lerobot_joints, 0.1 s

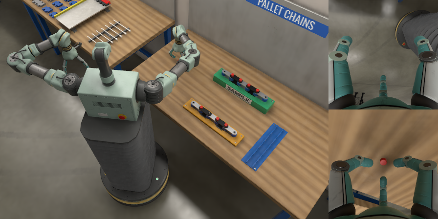R joints 80 33 -87 60 -128 101 26, 622 -284 856, 0 0 -100, -87 49 0, 51, tips 0 -33 135, 29 16 134, -29 17 134. L joints 104 78 -92 132 -120 119 -76, 332 361 1009, 0 0 -100, 0 -100 0, 142, tips 0 82 147, 71 -41 147, -71 -41 147. Torso joints 359. Base. Camera -797 -437 2294, 55 11 -83, 14 -99 -4
{"right_j1.pos": 79.9, "right_j2.pos": 32.5, "right_j3.pos": -86.6, "right_j4.pos": 60.4, "right_j5.pos": -127.7, "right_j6.pos": 100.9, "right_j7.pos": 25.8, "right_grip.pos": 36, "right_thumb_x.pos": 0.0, "right_thumb_y.pos": -33.2, "right_thumb_z.pos": 134.6, "right_index_x.pos": 28.8, "right_index_y.pos": 16.4, "right_index_z.pos": 134.1, "right_middle_x.pos": -29.1, "right_middle_y.pos": 16.8, "right_middle_z.pos": 134.4, "left_j1.pos": 104.3, "left_j2.pos": 77.9, "left_j3.pos": -92.0, "left_j4.pos": 131.8, "left_j5.pos": -120.4, "left_j6.pos": 119.5, "left_j7.pos": -76.1, "left_grip.pos": 100, "left_thumb_x.pos": 0.0, "left_thumb_y.pos": 82.0, "left_thumb_z.pos": 146.6, "left_index_x.pos": 71.1, "left_index_y.pos": -41.0, "left_index_z.pos": 146.5, "left_middle_x.pos": -71.1, "left_middle_y.pos": -41.0, "left_middle_z.pos": 146.5, "t1.pos": 358.9, "forward.pos": 0.0, "left.pos": 0.0, "turn_left.pos": 0.0}

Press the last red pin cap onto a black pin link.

{"right_j1.pos": 79.3, "right_j2.pos": 32.2, "right_j3.pos": -86.5, "right_j4.pos": 59.7, "right_j5.pos": -127.7, "right_j6.pos": 100.3, "right_j7.pos": 25.8, "right_grip.pos": 30, "right_thumb_x.pos": 0.0, "right_thumb_y.pos": -27.7, "right_thumb_z.pos": 132.6, "right_index_x.pos": 24.8, "right_index_y.pos": 14.4, "right_index_z.pos": 132.1, "right_middle_x.pos": -25.1, "right_middle_y.pos": 14.8, "right_middle_z.pos": 132.4, "left_j1.pos": 104.3, "left_j2.pos": 77.9, "left_j3.pos": -92.0, "left_j4.pos": 131.8, "left_j5.pos": -120.4, "left_j6.pos": 119.5, "left_j7.pos": -76.1, "left_grip.pos": 100, "left_thumb_x.pos": 0.0, "left_thumb_y.pos": 82.0, "left_thumb_z.pos": 146.6, "left_index_x.pos": 71.1, "left_index_y.pos": -41.0, "left_index_z.pos": 146.5, "left_middle_x.pos": -71.1, "left_middle_y.pos": -41.0, "left_middle_z.pos": 146.5, "t1.pos": 358.9, "forward.pos": 0.0, "left.pos": 0.0, "turn_left.pos": 0.0}
